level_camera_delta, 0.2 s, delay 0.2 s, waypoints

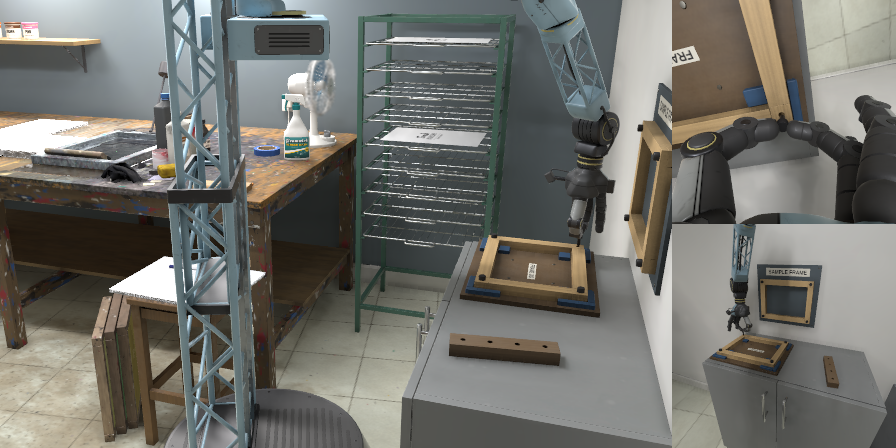R 620 572 1587, -2 100 1, 54 0 84, 8, tips 0 -18 158, 30 95 176, 0 13 160, -30 94 176. Camera 641, 0 33 95, 100 0 0

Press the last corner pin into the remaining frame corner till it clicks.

R500508500500500500492t500506497m500492496
